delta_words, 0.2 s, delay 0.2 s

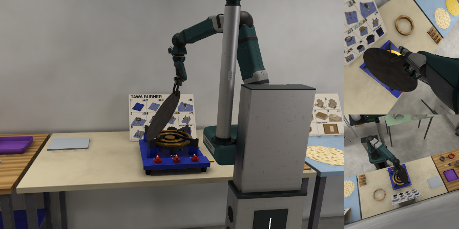R 1 263 1532, -59 80 -11, 78 60 16, 0, tips 64 96 79, 23 47 57, 5 46 54. Base. Camera 1464, 1 26 97, 100 -3 0

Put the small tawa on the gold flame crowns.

R right 49 down 29 away 8 tipaway 0t500500501i500502498m500503497 B500500500
